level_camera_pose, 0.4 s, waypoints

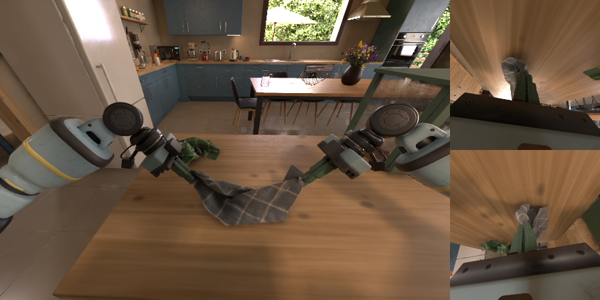R 240 308 306, -59 81 0, 1 0 -100, 2. L -101 305 307, 57 82 -2, 1 1 100, 2. Base. Head 0 35. Camera 1213, 0 57 82, 100 0 0
R560577326441581500501500400002 L475576327557582498501501600002 B500500500 E500500

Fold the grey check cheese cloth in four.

R560584336442581500500500400002 L476584336557582499501501600000
